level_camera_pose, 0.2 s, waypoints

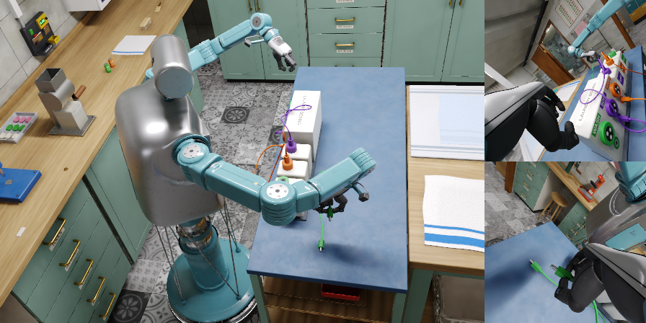R 109 1171 927, 9 100 -2, -99 10 13, 2, tips 18 37 105, 18 62 106, 6 45 63. L 27 1028 1516, 20 94 -28, -56 34 76, 14, tips 17 -27 107, 17 -68 107, 6 -44 74. Base. Camera 2158, -10 69 71, 99 15 0
R527793482509600498401510513002t500500500i500500500m500500500 L507757629520594472444534576014t500500500i500500500m500500500 B500500500

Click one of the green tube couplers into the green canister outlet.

R523788485513598513402511518000t503519487i504481489 L507757629520594473444534576014
